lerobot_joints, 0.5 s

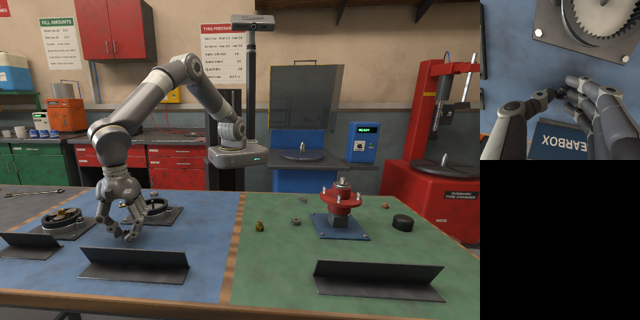R joints 54 44 6 83 -22 62 -139, 469 -483 886, 0 0 -100, 24 97 0, 20, tips 0 -21 175, 30 18 177, 0 22 178, -30 18 177. Torso joints 731. Base. Camera 1141 -370 1261, -90 34 -26, 36 93 -1
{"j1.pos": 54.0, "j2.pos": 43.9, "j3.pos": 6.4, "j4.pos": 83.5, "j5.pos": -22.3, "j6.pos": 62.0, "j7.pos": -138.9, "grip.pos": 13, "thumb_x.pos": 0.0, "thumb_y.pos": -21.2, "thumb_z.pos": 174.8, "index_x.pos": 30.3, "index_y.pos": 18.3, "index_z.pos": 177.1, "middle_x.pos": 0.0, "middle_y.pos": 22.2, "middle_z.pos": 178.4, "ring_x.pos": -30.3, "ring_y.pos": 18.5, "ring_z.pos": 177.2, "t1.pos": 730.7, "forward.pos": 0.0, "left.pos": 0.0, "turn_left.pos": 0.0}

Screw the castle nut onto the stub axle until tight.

{"j1.pos": 49.3, "j2.pos": 33.0, "j3.pos": 7.6, "j4.pos": 89.6, "j5.pos": -23.7, "j6.pos": 68.1, "j7.pos": -136.1, "grip.pos": 3, "thumb_x.pos": 0.0, "thumb_y.pos": -17.8, "thumb_z.pos": 173.8, "index_x.pos": 30.3, "index_y.pos": 17.9, "index_z.pos": 177.0, "middle_x.pos": 0.0, "middle_y.pos": 16.8, "middle_z.pos": 177.1, "ring_x.pos": -30.3, "ring_y.pos": 17.0, "ring_z.pos": 177.2, "t1.pos": 730.8, "forward.pos": 0.1, "left.pos": 0.0, "turn_left.pos": 0.0}
